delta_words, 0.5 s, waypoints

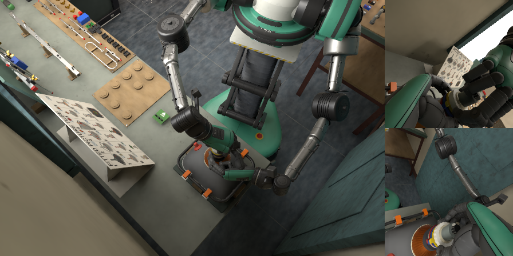R 85 887 377, 0 100 1, 100 0 -9, 52, tips 15 14 124, 24 82 126, 6 79 126, -9 40 66, -22 39 60. L 87 918 371, -46 9 89, 87 -18 46, 45, tips 15 -17 125, 23 -77 125, 7 -77 125, -10 -43 56, -23 -42 50. Base. Camera 1152, 0 90 44, 100 0 0

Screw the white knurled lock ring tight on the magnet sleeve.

R down 3 cw 2 close 21t500505500i500489500m500492500r500500500l501500500 L right 1 up 1 tipaway 0 close 15t507481496i499510499m498511497r499501500l502501500 B500500500
